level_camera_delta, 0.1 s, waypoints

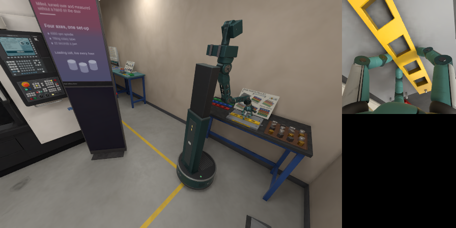R 922 740 1264, -3 100 -2, -97 -3 25, 52, tips 0 -26 149, 45 26 153, -22 13 149. Base. Camera 775, 2 50 87, 100 -4 0

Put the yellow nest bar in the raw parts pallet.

R498499498500500499501t500481503i492496499m486508503
